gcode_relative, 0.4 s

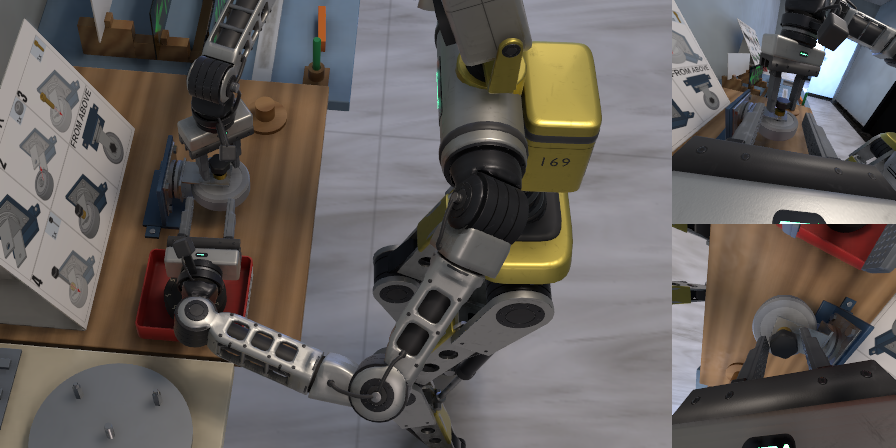R 455 -1 111, 0 0 -100, 85 53 0, 44. L 459 106 140, -1 -100 0, -100 1 0, 54. Base. Camera 273 1144 1576, -1 -58 -82, -100 -3 3

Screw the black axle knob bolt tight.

T1 G91 G1 X-0.2 Y0.4 Z-0.3 A0.3 B-0.1 C51.5 S44.4
